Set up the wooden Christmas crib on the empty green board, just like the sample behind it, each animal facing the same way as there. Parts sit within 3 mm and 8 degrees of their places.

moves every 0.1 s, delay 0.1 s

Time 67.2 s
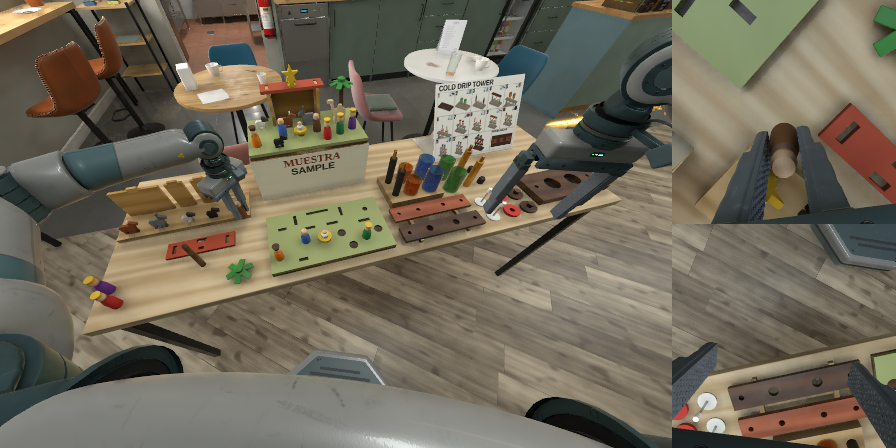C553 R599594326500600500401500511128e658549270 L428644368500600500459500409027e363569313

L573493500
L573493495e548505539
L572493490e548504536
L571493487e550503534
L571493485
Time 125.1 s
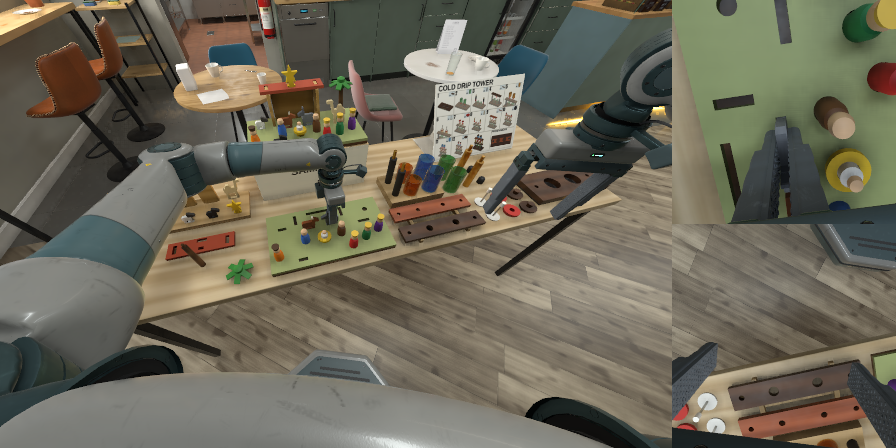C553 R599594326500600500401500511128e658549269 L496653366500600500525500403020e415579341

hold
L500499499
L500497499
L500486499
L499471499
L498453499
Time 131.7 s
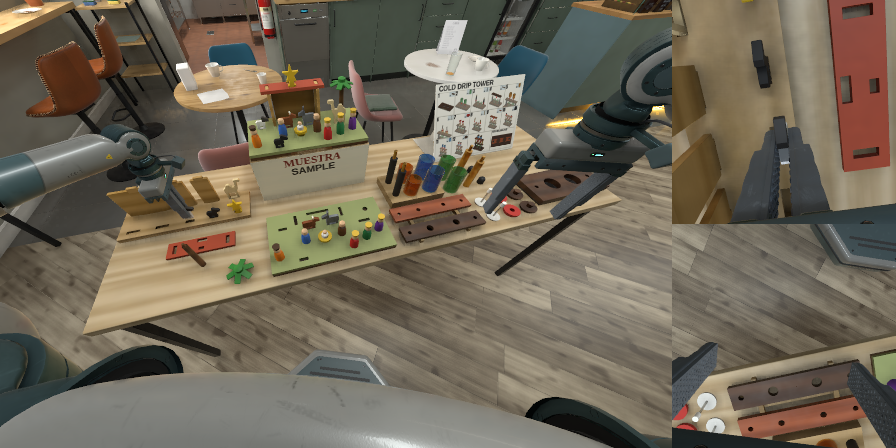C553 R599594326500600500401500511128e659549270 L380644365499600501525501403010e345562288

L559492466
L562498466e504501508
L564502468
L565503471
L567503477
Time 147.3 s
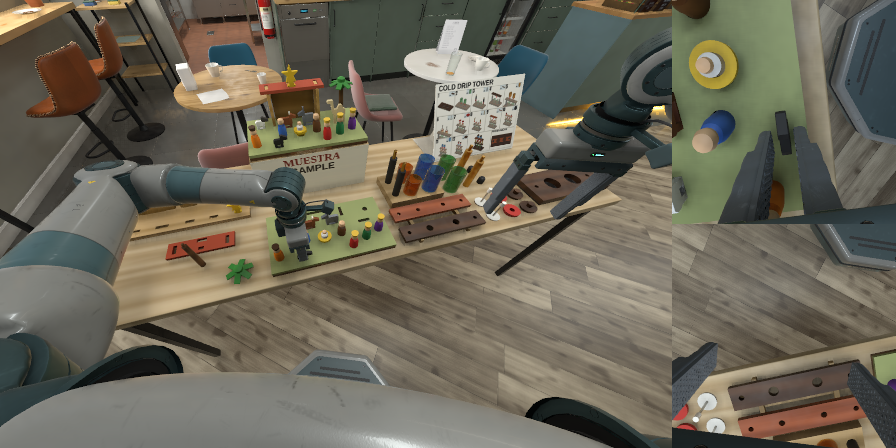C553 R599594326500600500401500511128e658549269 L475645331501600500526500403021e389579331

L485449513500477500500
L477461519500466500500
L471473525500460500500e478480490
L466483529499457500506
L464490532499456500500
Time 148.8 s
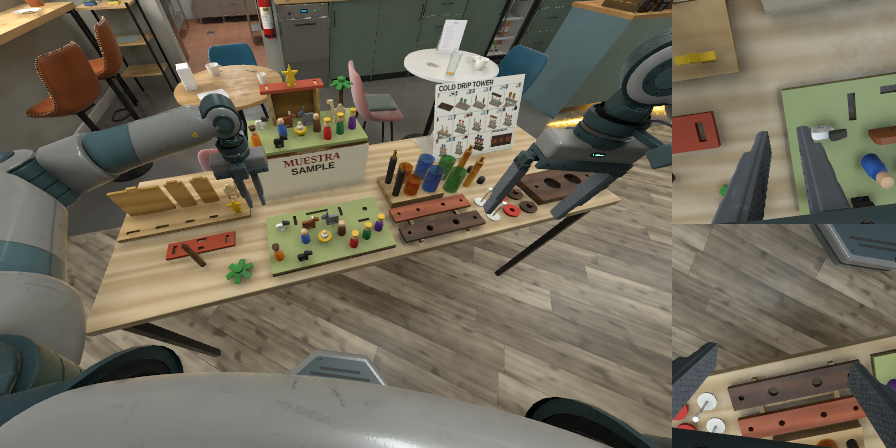C553 R599594326500600500401500511128e658549269 L437629366500600499593500537027e367568318

L463499533501456501500
L463499533501456501500
L463499533501456500500
L464500533501456500500
L464500533501457500500
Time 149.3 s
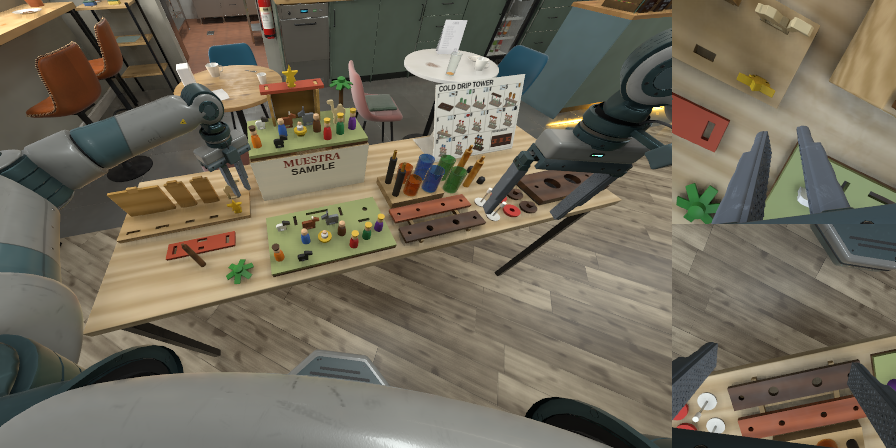C553 R599594326500600500401500511128e658549269 L422630380500600499553500585027e366567316

L464500533500457500500
L464501533500457501500
L464502532500456501500
L466504530501459501500
L472507525501466500500
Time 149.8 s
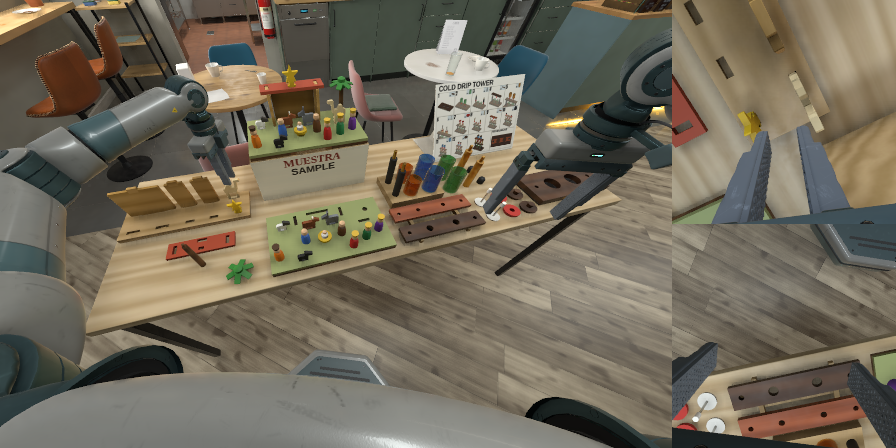C553 R599594326500600500401500511128e658549269 L408631394500600499495501600027e369567318

L480508517501476500500
L489506509
L494502504
hold
hold
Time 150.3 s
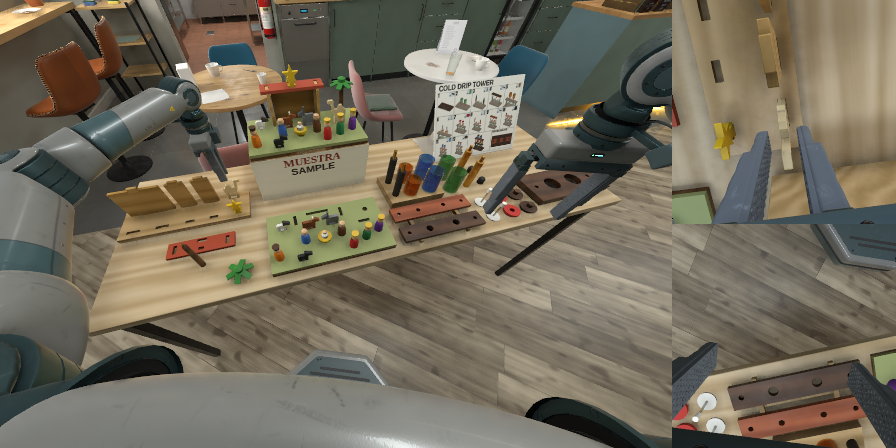C553 R599594326500600500401500511128e658549269 L402633399501600500474501597027e370568320

hold
hold
hold
L501499498
L501498498
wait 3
L500512499
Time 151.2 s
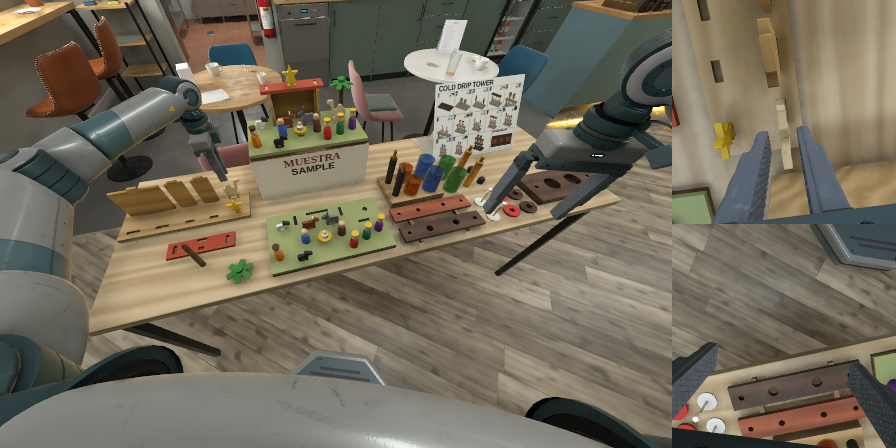C553 R599594326500600500401500511128e658549269 L403633398501600500474500597027e370568320

L499525498500500501500
L499538498
L499541498
L500537499
L500529499
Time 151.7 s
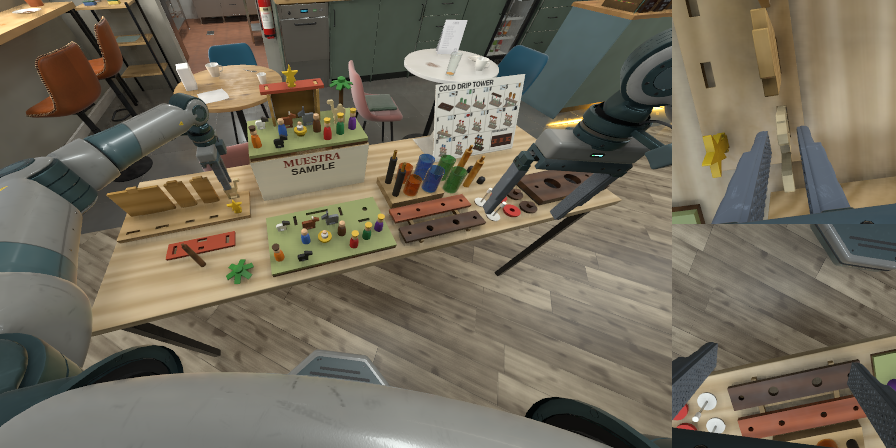C553 R599594326500600500401500511128e658549269 L402646398500600499474501597027e371574319

L500518499501500500500
hold
L500502499
hold
hold
L500499499500500500473
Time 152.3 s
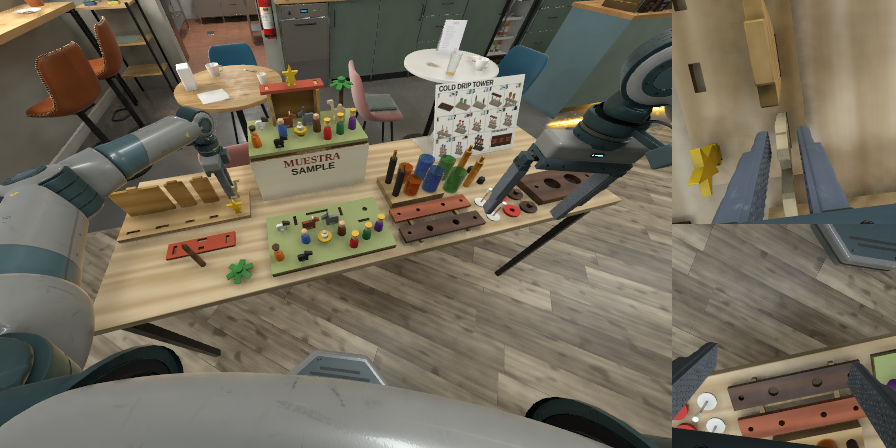C553 R599594326500600500401500511128e658549269 L402651398500600500474500597027e371576319

hold
hold
hold
L500491499
L500477499e499488503
L502460495500504500500
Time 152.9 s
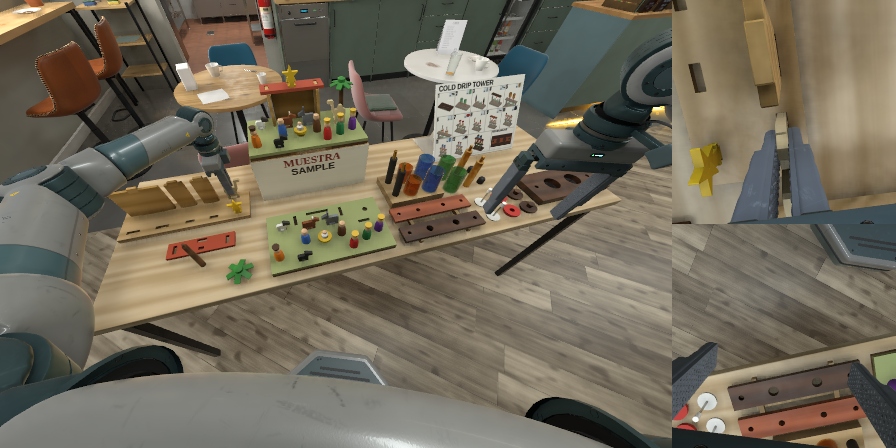C553 R599594326500600500401500511128e658549269 L402650398500600500474500597009e371575319

L506447488500511500500
L513446474500522500500
L521454458500532500500
L528469446499540500500
L533482439499544500500
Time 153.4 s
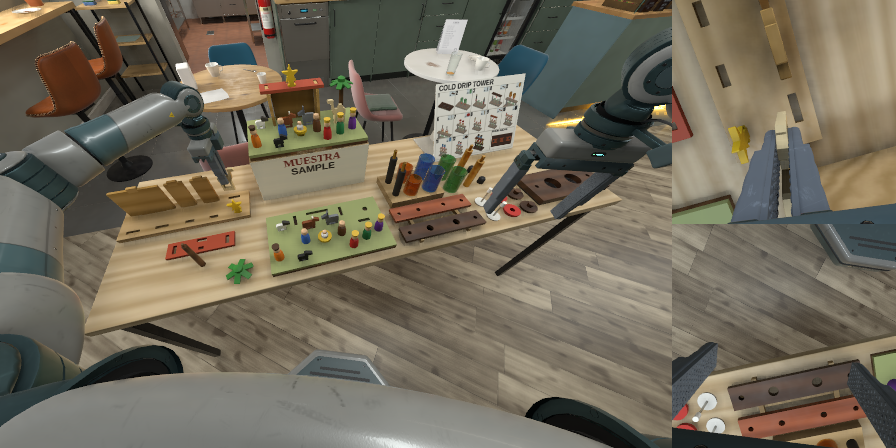C553 R599594326500600500401500511128e658549269 L407631390499600501499499600009e364566314

L539491439498545500500
L548496443498546499500
L557498453499546499500
L564498463499546499500e518501519
L569498474499546500500e530503530
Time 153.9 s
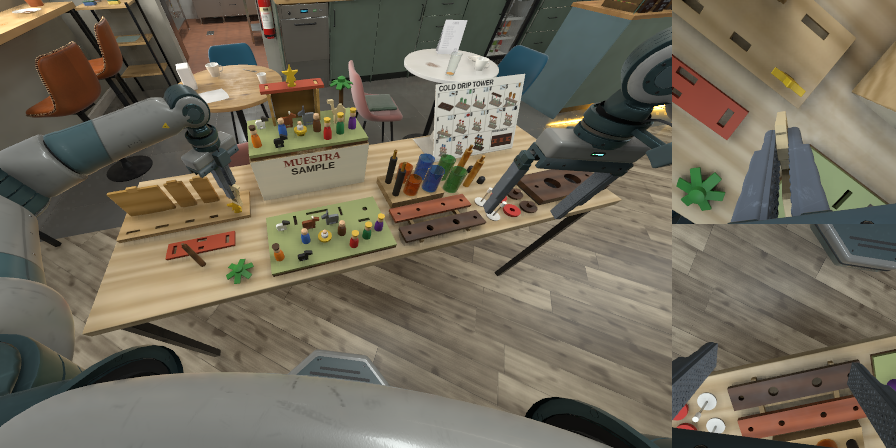C553 R599594326500600500401500511128e658549270 L425627368500600501558499581009e362567312

L573497483499546500500e539503537
L574498491499546500500
L575498497500546500500
L575497501500546499500
L575496504500545499500
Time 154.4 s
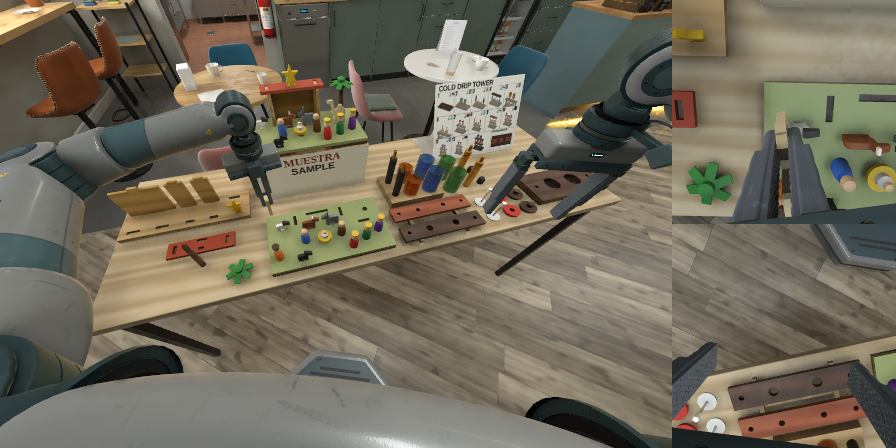C553 R599594326500600500401500511128e658549269 L454627363499600500596501529009e381568328

L574497505500545499500
L574497505500545499500
L573497505501546499500
L574497506501546499500
L574497506501545499500
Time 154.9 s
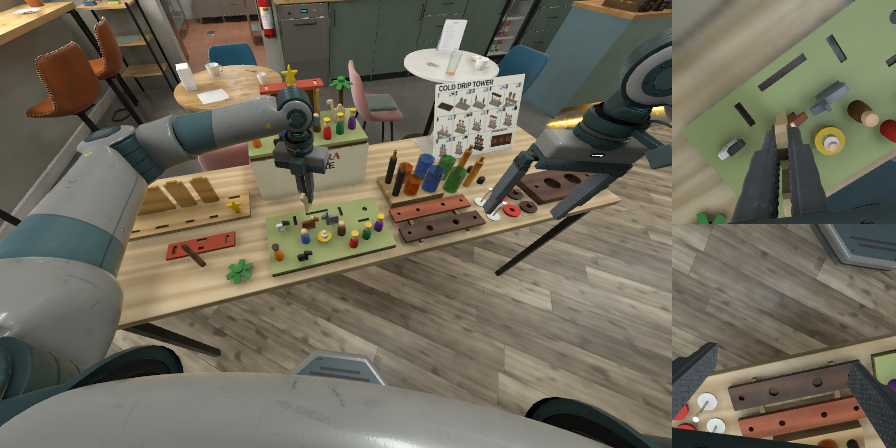C553 R599594326500600500401500511128e658549269 L484626365500600499594500466009e406568341

L574498505501545500500
L572502505501545499500
L571509505501546499500
L561522505501543499500
L547537504501538499500
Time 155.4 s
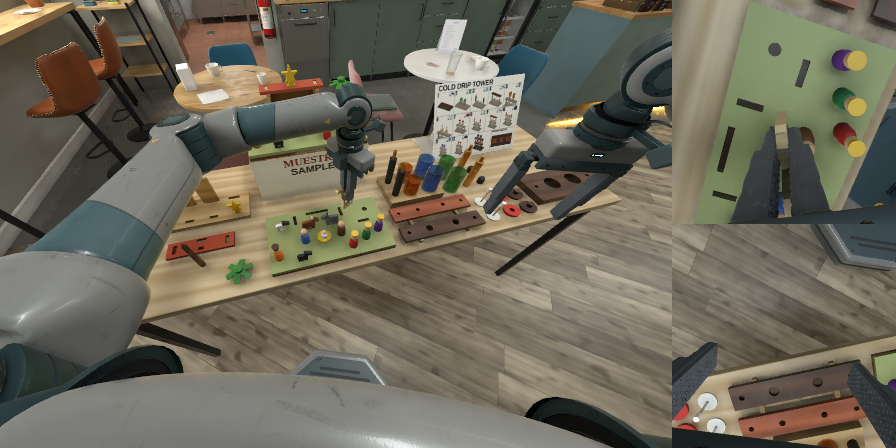C553 R599594326500600500401500511128e658549269 L514627368500600499555499416009e434567347

L530544502501529499500
L514542500
L505531500501508499500
L500518499
hold
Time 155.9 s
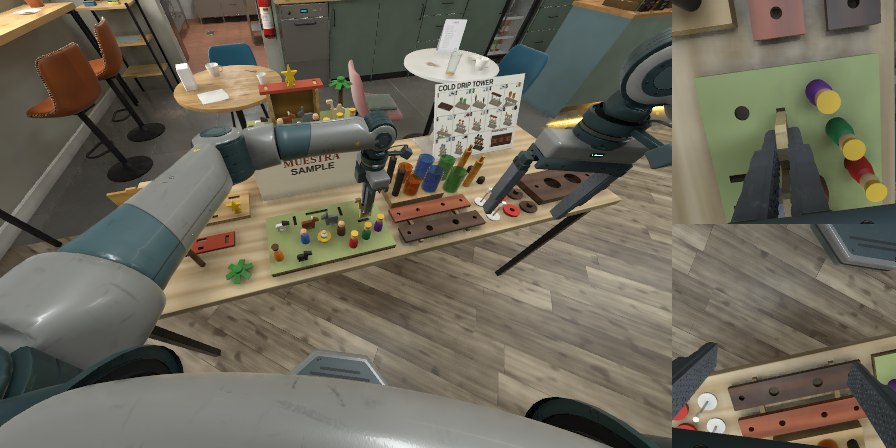C553 R598594326500600500401500511128e658549269 L524643369500600500526500403009e442574345

hold
hold
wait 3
L498499499
L497499500
hold
